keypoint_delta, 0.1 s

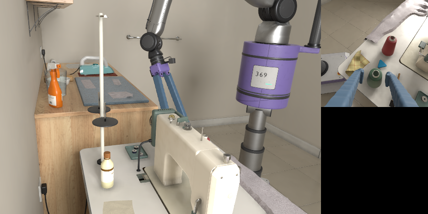R 110 464 1142, 36 89 -28, -62 0 -78, 78. Camera 550, 2 31 95, 100 -5 0

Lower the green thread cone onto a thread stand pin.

R504507498473501466522500529
